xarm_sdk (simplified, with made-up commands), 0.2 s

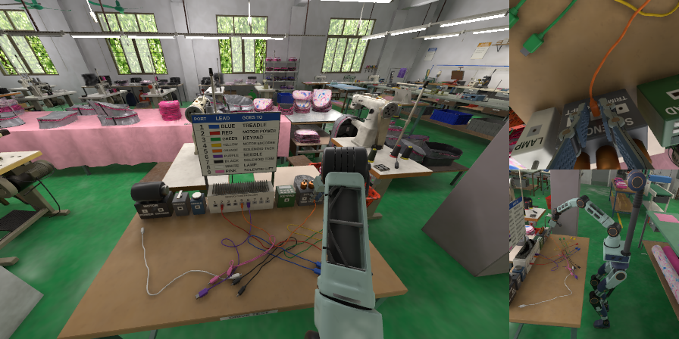R 679 -279 85, 35 0 -94, -1 100 0, 21. Base. Head -6 32. Camera 10 126 723, 84 -9 -53, -10 -99 0
arm.set_servo_cartesian([679.5, -279.2, 85.2, 179.9, 20.2, -179.6])
arm.set_gripper_position(129)
base.move(0.0, 0.0, 0.0)
head.move(-5.8, 32.3)

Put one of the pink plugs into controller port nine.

arm.set_servo_cartesian([658.1, -272.0, 117.2, 179.9, 20.2, -176.6])
arm.set_gripper_position(185)
head.move(-5.8, 32.2)
